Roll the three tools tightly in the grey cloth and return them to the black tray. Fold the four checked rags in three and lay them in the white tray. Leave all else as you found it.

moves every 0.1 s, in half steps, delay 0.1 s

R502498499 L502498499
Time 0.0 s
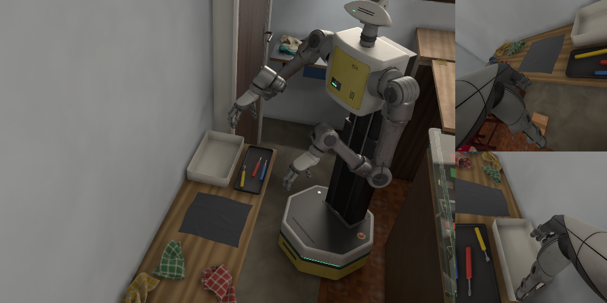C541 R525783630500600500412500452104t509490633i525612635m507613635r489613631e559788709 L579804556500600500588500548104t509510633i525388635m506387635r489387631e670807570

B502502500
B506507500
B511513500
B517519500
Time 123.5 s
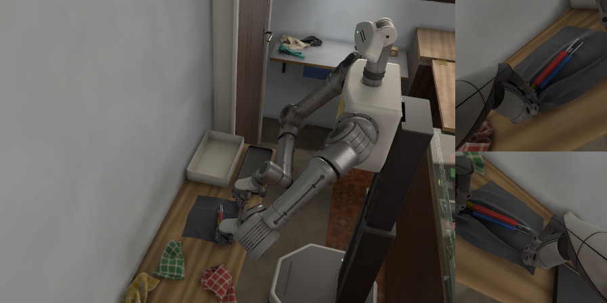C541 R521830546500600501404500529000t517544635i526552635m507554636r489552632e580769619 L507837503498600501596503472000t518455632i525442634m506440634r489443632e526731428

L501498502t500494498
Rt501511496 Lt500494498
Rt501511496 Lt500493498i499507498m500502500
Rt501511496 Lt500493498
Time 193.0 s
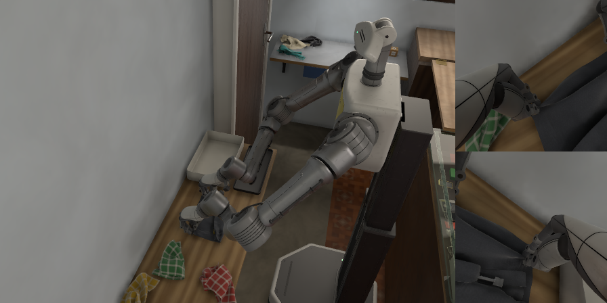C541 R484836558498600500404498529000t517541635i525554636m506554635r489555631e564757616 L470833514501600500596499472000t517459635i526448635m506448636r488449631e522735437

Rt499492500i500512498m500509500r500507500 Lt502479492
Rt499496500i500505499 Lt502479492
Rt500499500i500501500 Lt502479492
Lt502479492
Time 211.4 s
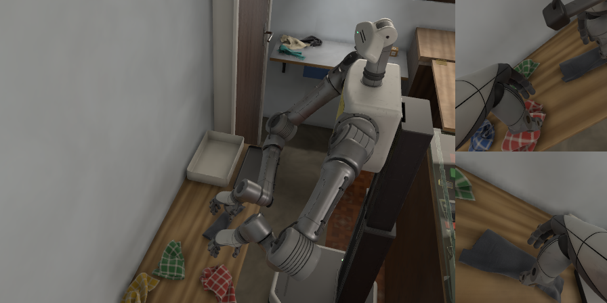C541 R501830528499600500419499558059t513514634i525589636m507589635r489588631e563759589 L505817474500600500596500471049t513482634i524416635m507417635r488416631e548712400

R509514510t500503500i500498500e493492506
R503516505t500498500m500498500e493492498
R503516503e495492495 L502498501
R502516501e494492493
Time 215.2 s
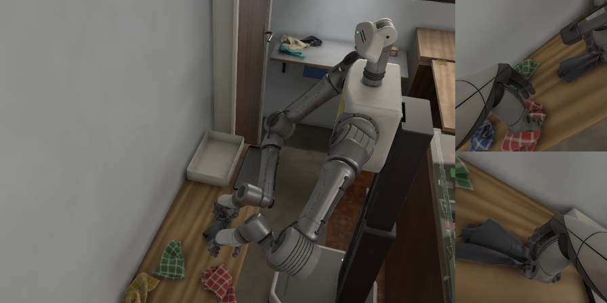C541 R502836529500600500419500558029t514525634i526573636m507569634r489565631e561757590 L505816474500600500596500471049t513482634i524416635m507417635r488416631e548712400

R502488501t502523494r500499500
R501482502t502522495
R502478501t502522494r500499500
R502476501t502522494m500496498r500498500e489486505
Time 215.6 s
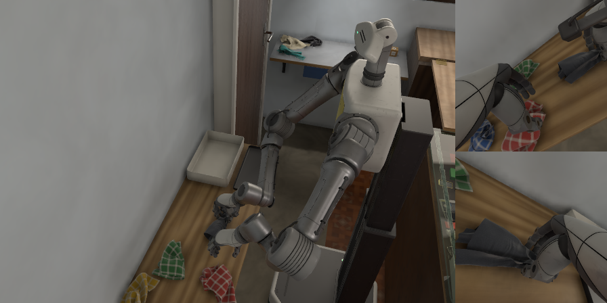C541 R502834529500600500419500558029t515526634i526574637m507569635r489564631e560757591 L505816474500600500596500471049t513482634i524416635m507417635r488416631e548712400

R502476501t502522494i498482495e483480505
R502482501t502522494m500496499e483480505
R502486501t502522494r500498499e484482502
Rt502522494
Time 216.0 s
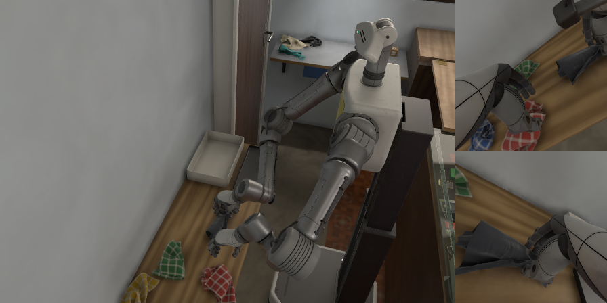C541 R502829529499600500419499558029t515526634i527573637m507569635r489562631e557753593 L505816474500600500596500471049t513482634i524416635m507417635r488416631e548712400

Rt502523494
Rt502523494m499495498
Rt502523494
Rt502524494i497481495
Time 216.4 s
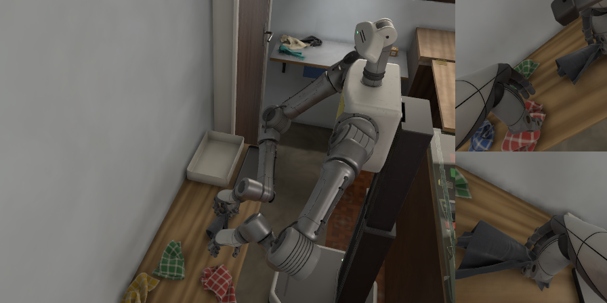C541 R502829529500600500419500558029t514526634i527573637m507569635r489561630e556753593 L505816474500600500596500471049t513482634i524416635m507417635r488416631e548711400

Rt502524494
Rt502524494
Rt502524494
Rt502524493m500494498
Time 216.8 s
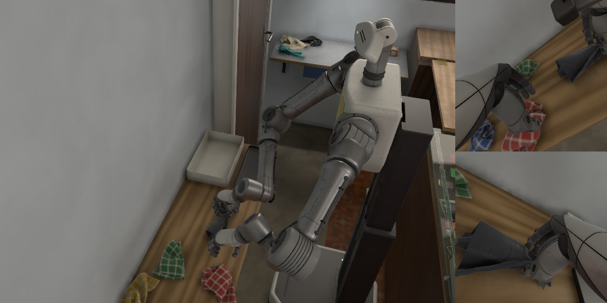C541 R502829529500600500419500558029t514526635i527573637m506569635r489561630e556753593 L505816474500600500596500471049t513482634i524416635m507417635r488416631e548711400

Rt503525493
Rt503525493
Rt503525493
Rt503525493
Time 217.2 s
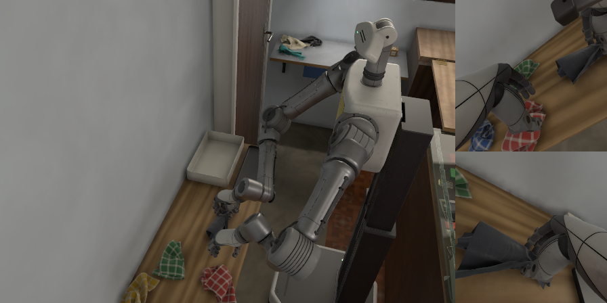C541 R502829529500600500419500558029t514525635i527573637m506569635r489561630e556753593 L505816474500600500596500471049t513482634i524416635m507417635r488416631e548711400

Rt503525493
Rt503525493
Rt503525493
Rt503525493
R506496500502498506500t503525493
R512496499505494511500t503525493 L502496501
R515498496510492514500t503525493 L502496499
R517496495511492518500t503525493 L502496499
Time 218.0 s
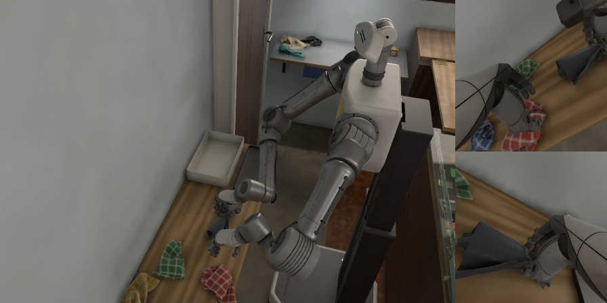C541 R503829529494600503417494556029t514526635i527573637m506569635r489561630e557753592 L505816474500600500596500471049t513482634i524416635m507417635r488416631e548711400

R520496497511492520500t503525493 L502496499
R520498497511490520500t503525493e522522488 L502496499
R519498495512488522500t503525493e530530490 L501496498
R522500496512488524500t503525493e532532489 L501494498
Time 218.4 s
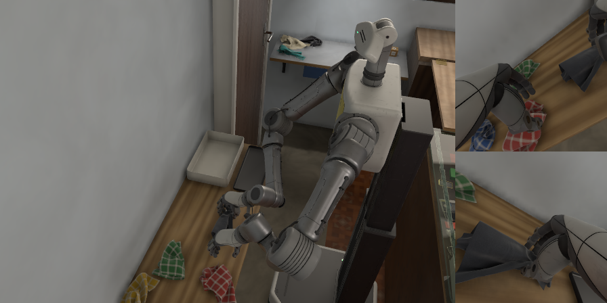C541 R506828528482598510416479550029t514526635i527573637m506569635r489561630e559756591 L505816473500600500596500471049t513482634i524416635m507417635r488416631e548711400

R522500496512488524500t503525493e531530492 L501494498
R518500497510490522500t503525493e531530494 L501496498
R516500500508490521500t503525493e530528496 L499496498
R515500500508488521500t503525493e529524501 L499496498
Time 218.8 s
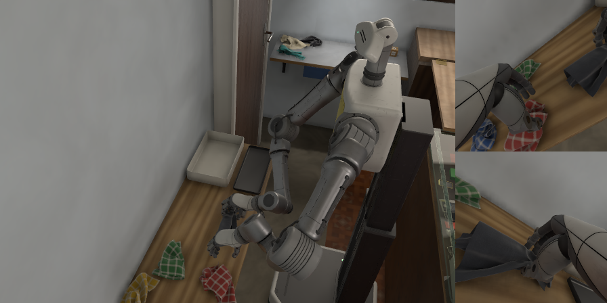C541 R509828527464592517417461540029t514525635i527573637m506569635r489561630e566763590 L504815472500600500596500471049t513482634i524416635m507417635r488416631e548710399

R511500501507490517500t503525493e525520500 L501496496
R509502502506492513500t503525493e519514501 L501498496
R507504502503492512500t502524493e513510503 L501498496
R503508503503492510500t503525493 L501498496
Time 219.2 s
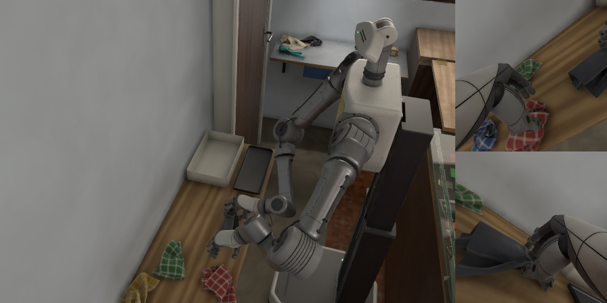C541 R510828527452586518420448531029t514526635i527573637m506569635r489561630e572767590 L504815471500600500596500471049t513482634i524416635m507417635r488416631e548709399

R497512505503492510500t503525493e513510501 L500498494
R495514505502492508500t503525493e516512500 L500498492
R497514505502494506500t503525493e515510500 L500498494
R499512502499496504500t503525493e512510499 L501498496
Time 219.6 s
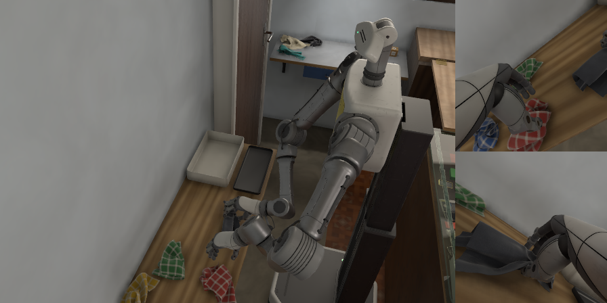C541 R509831528445582517422442525029t514526634i527573637m506569635r489561630e575769591 L503815470500600500596500471049t513482634i524416635m507417635r488416631e549708398

R499508502t503525493e508506498
R501502502500498500500t503524493e504502499
Rt503525494
Rt503525494
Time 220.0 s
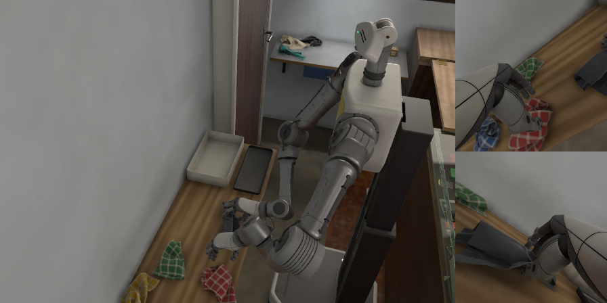C541 R509833528443581516423441523029t514526634i527573637m506569635r489561630e576771591 L503815469500600500596500471049t513482634i524416635m507417635r488416631e549708398

Rt503525494
Rt503525493
Rt501517496i497488497m500500499r500506501
Rt499500499i499504499m500512501r500517502e510506497
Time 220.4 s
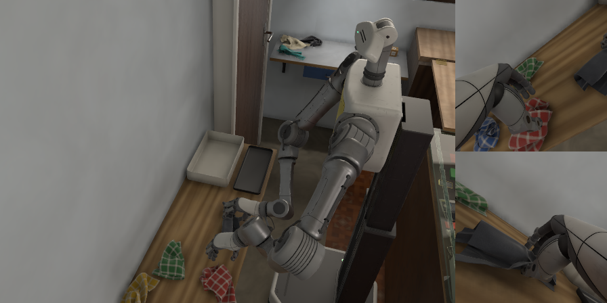C541 R509833528443581516422441523029t514526635i527573637m506569635r489561630e576771591 L503815469500600500596500471049t513482634i524416635m507417635r488416631e549708398

Rt498488499i499515498m500519500r500522501
R504498501t497484499i500517498m500519500r500522500
Rt498485499i499514499
Rt498486500i499505500r500507500
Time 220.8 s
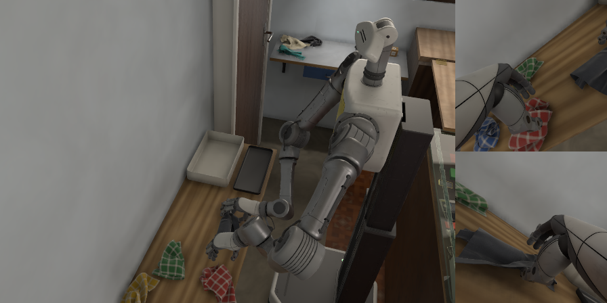C541 R509832528443581516423441523055t513519633i525591635m507590635r489589632e578771591 L503815469500600500596500471049t513482634i524416635m507417635r488416631e549708398

Rt498486500i499500500r500503500
Rt498485500
Rt497484500i500499500
Rt497483500
Rt497483500
Rt497482500
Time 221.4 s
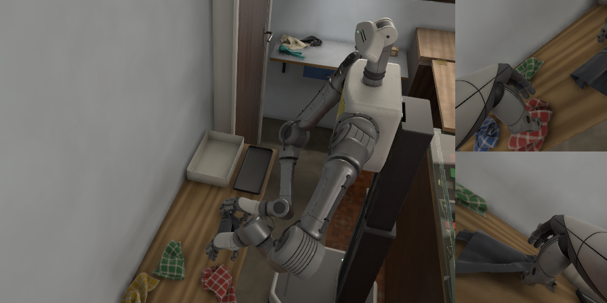C541 R509832528443581516423441523058t513516633i525591635m507591635r489591632e578771591 L503815469500600500596500471049t513482634i524416635m507417635r488416631e549708398

Rt497481499
R506504500t497480499e512508497
Rt497479499e518512497
R509504502t497480499
R511504501t497480499e515508496
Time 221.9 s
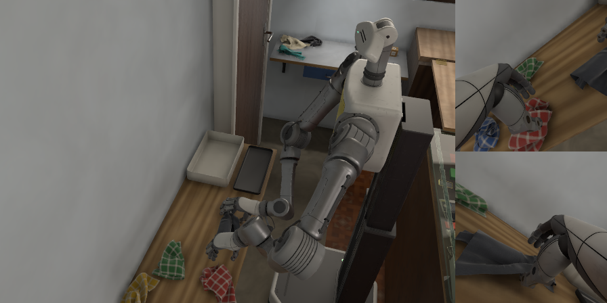C541 R509832528444581516422441523060t513514634i525591635m507591635r489591632e579773592 L503815469500600500596500471049t513482634i524416635m507417635r488416631e549708398

R511502501t497480498e517510495 L502498499
R511502501t497481498e514508496
R509502502t497483498
R511502501t498485498
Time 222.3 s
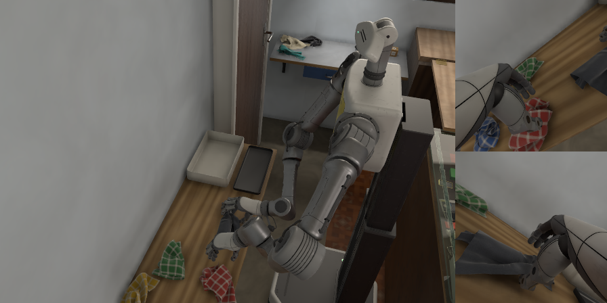C541 R510831527444581516422441523065t512509634i525590635m507591635r489591632e582774592 L503815469500600500596500471049t513482634i524416635m507417635r488416631e549708398

R511500501t498488498e514508496
R510498499t499490498e519512495
R512498499t499494498e517510495
R512496499t500498499
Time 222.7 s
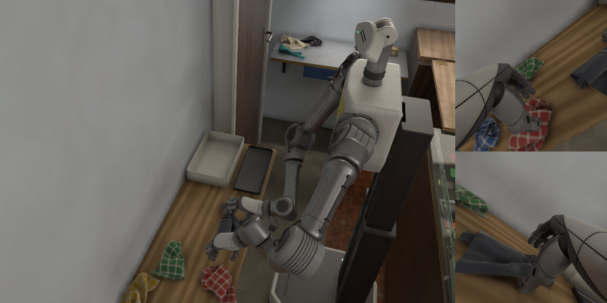C541 R512830527444581516422442523071t511504632i525590635m507591635r489591632e584775592 L503815469500600500596500471049t513482634i524416635m507417635r488416631e549708398

R513494501t500501500
R516490498499500498500t501505501
R518486497499500496500t501507502
R518482497498500494500t501506502
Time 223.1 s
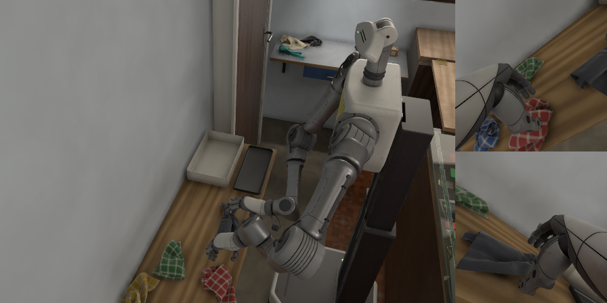C541 R515829526445582516422442523069t511505632i525590635m507591635r489591632e586776593 L503815469500600500596500471049t513482634i524416635m507417635r488416631e549708398

R516480498497500490500t501504501
R511474501494500487500
R503468505493500483500
R498464507495500481500t500501500
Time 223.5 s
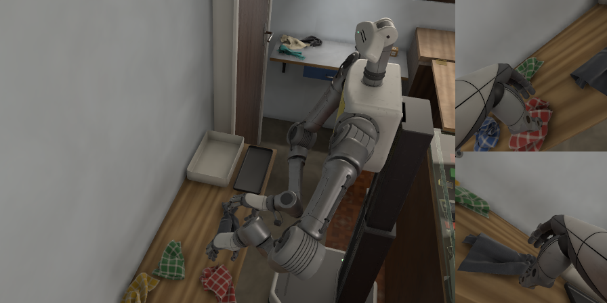C541 R517824526452587513417450525064t512510634i525590635m507591635r489591632e587777595 L503815469500600500596500471049t513482634i524416635m507417635r488416631e549708398

R496462507495500481500
R498466507495500483500e486492510
R499472504496500486500e487492506
R501484502498500492500e492496500
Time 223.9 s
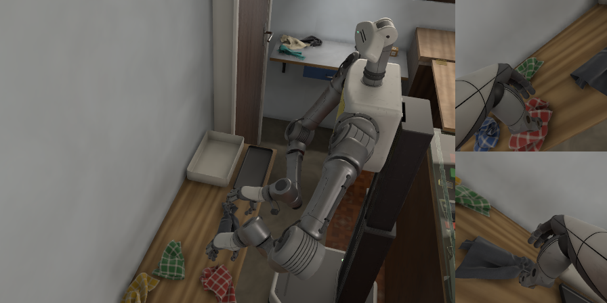C541 R517817527465593509411463526063t512511634i525590635m507591635r489591632e585776599 L503815469500600500596500471049t513482634i524416635m507417635r488416631e549708398

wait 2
R502498501
R503498503t500502500i500498500m500499500r500499500 L503498503t500498500i500501500m500501500r500501500
R505500511499500496500t501505500i500495500m500495500r500495500 L509502518t501495500i500504500m500505500r500505500
R506502521498502492500t501508500i500492500m500492500r500492500 L517506535t501495500i500508500
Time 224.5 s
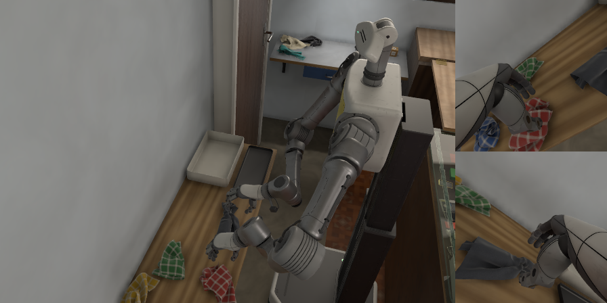C541 R517816527467594509410466526063t512511634i525590635m507590635r489591632e584775600 L503815469500600500596500471048t513481634i524417635m507417635r488416631e549708398

R506504531497502490500t502510500i500495500m500490500r500490500 L523508550t501496500i500505500m500505500r500505500
R508506537497500488500t501504500i500495500m500495500r500495500 L525510557t501496500i500505500m500505500r500505500
R509506541496500486500t500503500i500495500m500496500r500496500 L529514563i500503500e479548528
R509506541496500485500t500499500i500499500m500499500e504496538 L531516562t500497500m500503500e479548530
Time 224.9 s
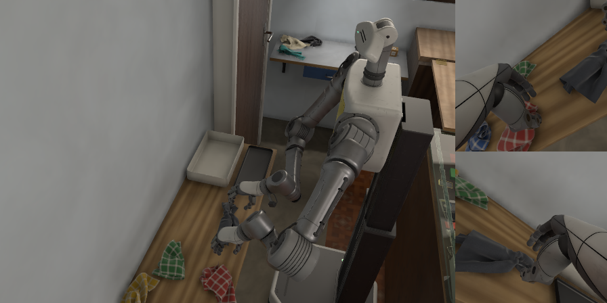C541 R518818533474596507408473527044t514521634i525583635m507580635r489581632e586776605 L507817479500600500596500472036t514476634i524424635m507423635r488423631e547715401

R508508539496500485500t500507500i500497500m500497500e503494536 L527514557t500498500m500501500e483548529
R508510537496500486500t500501500i500499500m500499500e507496533 L526514551t500501500e489544528
R508510537496500486500t500503500i500498500m500499500e509496533 L526514543t500499500e490542525
R508512539496500486500t500499500m500501500e509496533 L524514537t500493499i500504500m500502500e494538524
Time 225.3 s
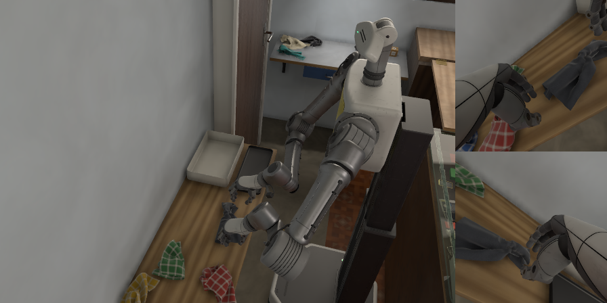C541 R520820541485599504405484528038t514524634i525579635m506578635r489580632e588775613 L513821491500600500596500472031t515473634i524426635m507426635r488425631e543726408

R508514537496500486500e508496531 L523516533t500500501i501500500m500499500e495536522
R507516535494500487500t500499500e508496529 L523516531t500501500m500500501e497534521
R508514529497500488500e506496523 L519514524i500498500m500499500e498526517
R506510523498500492500e504496515 L514510515e499518513
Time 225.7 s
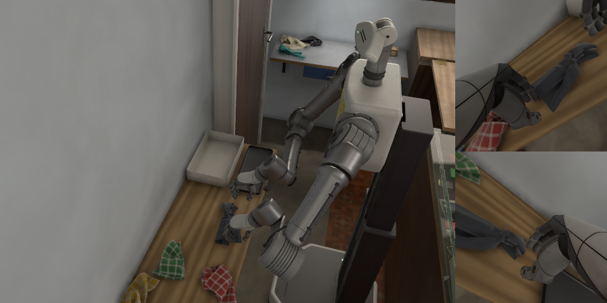C541 R522823549495600501404495528039t514523634i525578635m506579635r489579632e590774621 L518825498500600500596500472029t515472634i525427635m507426635r488425631e543734413

R504506514499500496500 L510504508
L505500503
hold
hold
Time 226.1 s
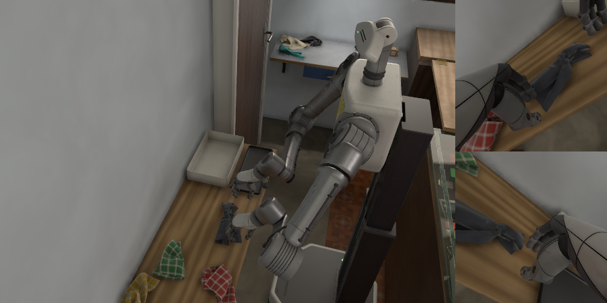C541 R523825552499600500404499528039t514523634i525578635m506579635r489579632e591774623 L520826500500600500596500471030t515473634i525426635m507426635r488425631e543736414

R502506491498502494500 L499504502499500496500
R502514483497502488500 L496512501497500490500
R502520477496500486500 L496518501496500486500
R500522475494498487500 L496520501496500486500
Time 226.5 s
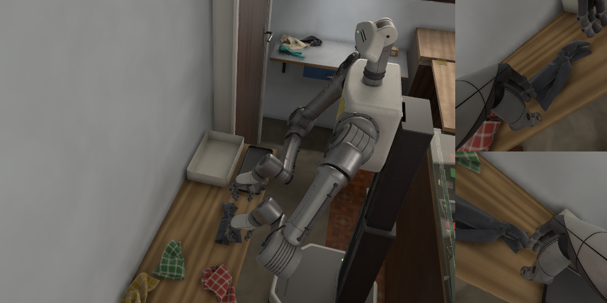C541 R523827549505600498404505529039t514523634i525578635m506579635r489579632e590774620 L519829500505600498596495472030t515473634i525426635m507426635r488425631e542736415

R500522477495500489500 L496518501495500489500
R502520485498500492500 L498516501496500491500
R502516491499500496500 L501514502
R501514498 L502512501
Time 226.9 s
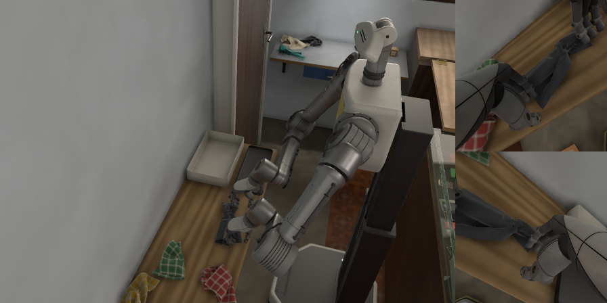C541 R523832545513599496405513528039t514523634i525578635m506579635r489579632e588775615 L518833500513599496595486472030t515473634i525426635m507426635r488425631e539736417

R500514500 L502512501
R500512500e494496500 L502510501
R500508500 L502508501
R501506502 L501504502
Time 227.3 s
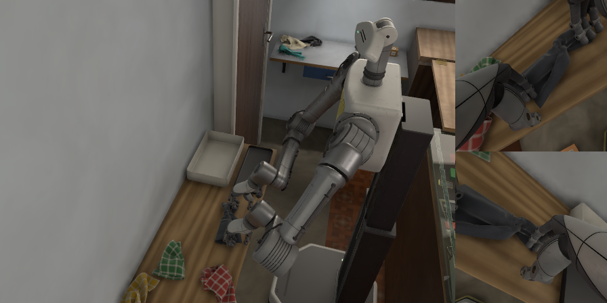C541 R522835544513599496405514528039t514523634i525578635m506579635r489579632e588775614 L519836500513599496595486472030t515473634i525426635m507426635r488425631e540738418

Ri500501500
L502500501
R502502501
hold
Ri501502501
R505502505i501503501m500500501
R506502509 Li501499501
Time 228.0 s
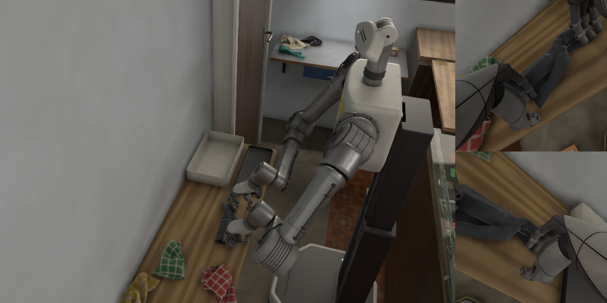C541 R522836544512599496405513528039t514523634i525577635m506579635r489579632e588775614 L518836500513599496595486472030t515473634i524427635m507426635r488425631e540738419

R507502513
R510502516i500503501
R513502519
R514502521 Li500498500
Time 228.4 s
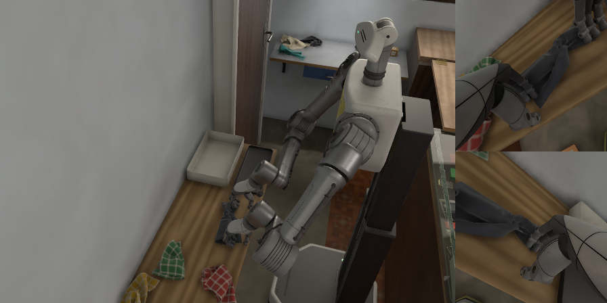C541 R524836547512599496405513528040t514523634i525579636m506579636r489579632e590775617 L518836500513599496595486472030t515473634i525427636m507426635r488425631e540738418

R512504522m500500499
R512504522i499501500 Li500497500
R514504521
R514504521
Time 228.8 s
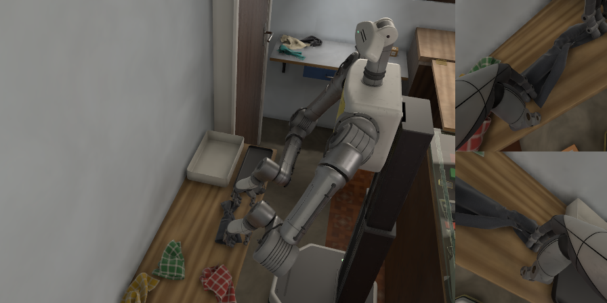C541 R525836550512599496405513528040t514523634i525579636m506578635r489579632e592775620 L518836500513599496595486472030t515473634i525427635m507426635r488425631e540738418

R511504520
R511504518i500501500
R510504514
R509504512 Li501498501
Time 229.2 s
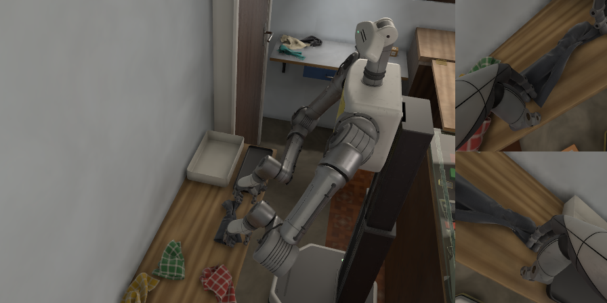C541 R527836554512599496405513528040t514523634i525579635m506579635r489579632e594775623 L518836500513599496595486472030t515473634i525427635m507426635r488425631e540738418

Ri499500500 L502500499
hold
R503502503
Li500497501
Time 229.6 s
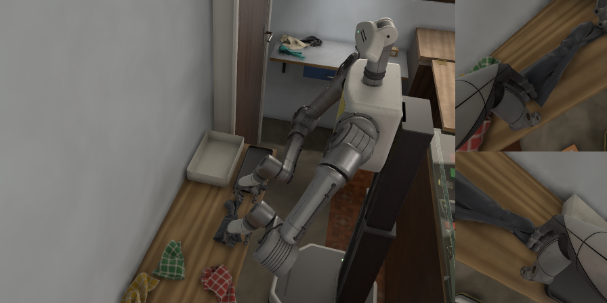C541 R528836555512599496405513528039t514523634i524579635m506579635r489579632e595775624 L518836500513599496595486472030t515473634i525427635m507426635r488425631e540738418

hold
R502488501499500498500i500501500e489494505 L502490501499500498500e490490501
R501468502499500496500e483490507 L501476502499500496500e484478500
R496456501499500496500i501500500e483490505 L497466503499500496500i499500499
R494456500498500494500e482490501 L494464502499500496500i499502499
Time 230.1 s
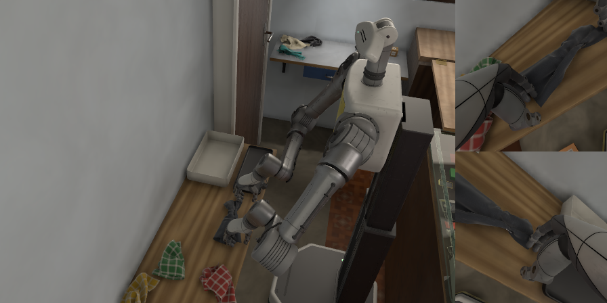C541 R528833555513599495405514528040t514523634i524579635m506579635r489579632e593774625 L518834500514599496595485472031t515473634i525424636m507426635r488425631e538736418

R486466495498500494500e475490492 L485472504497500495500
R477480490498500494500 L474484511496500493500
R463490485498500492500 L458492515498500492500
R454494483498500492500 L447494518498500492500
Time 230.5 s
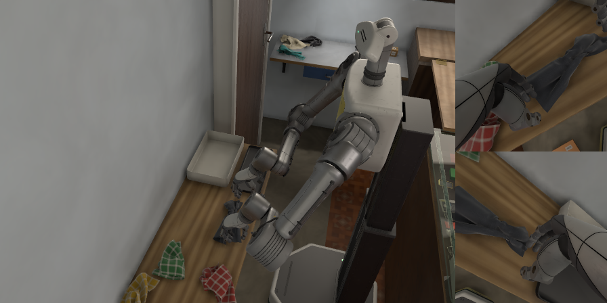C541 R524826553517598494406518528040t514523634i525579635m506579635r489579632e589772624 L515828501518598494594481472031t515473634i524426635m507426635r488425631e534731419

R458496482498500494500 L449494518498500494500
R467496486499500496500 L458494515
R479500491 L474498511500500500500e480492518
R491506496 L489504505e487496514
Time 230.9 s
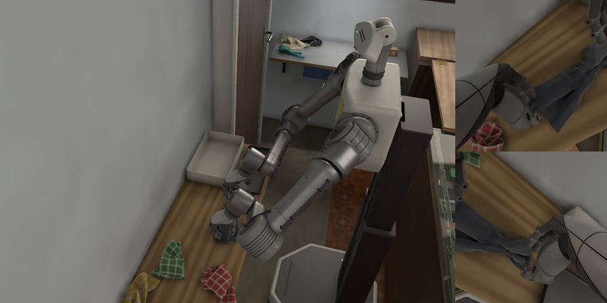C541 R515825550523597493407524528040t514523634i525579635m506579635r489579632e581770618 L504828504523597493593476473030t515473634i524426635m507426635r488425631e528729424

R496514499 L495510503e496506509
R498522501 L499518502
R498528501 L499522502500500500500
R498530501 L498522501
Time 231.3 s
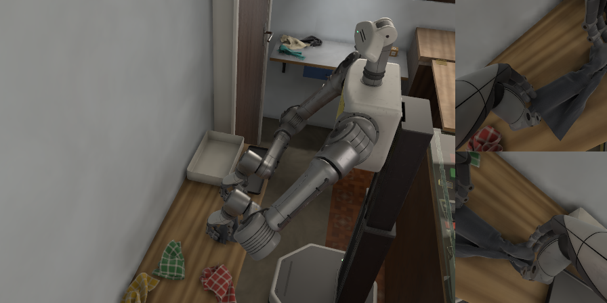C541 R513829549523597493407524528040t514523634i525579635m506579635r489579632e581770616 L502830505523597493593476472030t515473634i524426635m507426635r488425631e527730426

R500524500e497500497 L499518502
R501518502 L501516502
R501512502 L504516499
Li502491502
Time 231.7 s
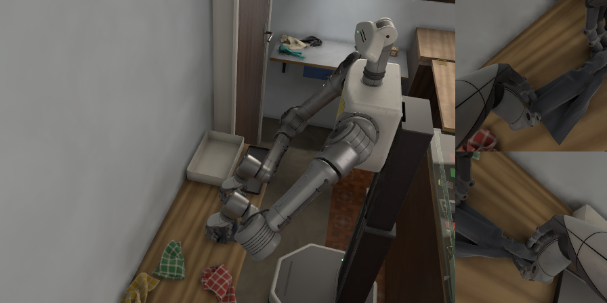C541 R513834549523597493407524528040t514523634i525579635m506579635r489579632e581771615 L501834506523597494593476472027t515473634i524434633m507426635r488425631e527732427

Li502488503
Li502487504
Li502486504
R502500501 Li502484504
